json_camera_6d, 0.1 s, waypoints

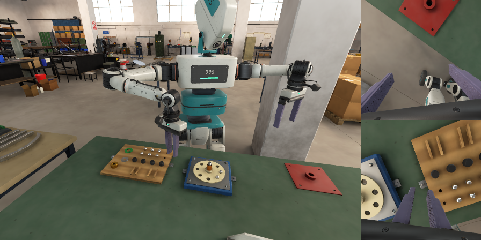R -36 148 788, 0 91 42, -76 -27 59, 28. L 517 8 851, 0 90 43, -85 22 -47, 128. Base. Camera 539, 1 -90 -43
{"right": {"position": [-0.036, 0.148, 0.788], "rotation": [-0.650, 0.322, -0.689, -0.760, -0.274, 0.589], "gripper": 0.028}, "left": {"position": [0.517, 0.008, 0.851], "rotation": [0.525, 0.371, -0.766, -0.851, 0.225, -0.474], "gripper": 0.128}, "base": [0.000, 0.000, 0.000]}

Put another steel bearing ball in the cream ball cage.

{"right": {"position": [-0.111, 0.142, 0.833], "rotation": [-0.666, 0.319, -0.675, -0.746, -0.289, 0.600], "gripper": 0.028}, "left": {"position": [0.518, 0.008, 0.852], "rotation": [0.525, 0.374, -0.764, -0.851, 0.223, -0.476], "gripper": 0.128}, "base": [0.000, 0.000, 0.000]}
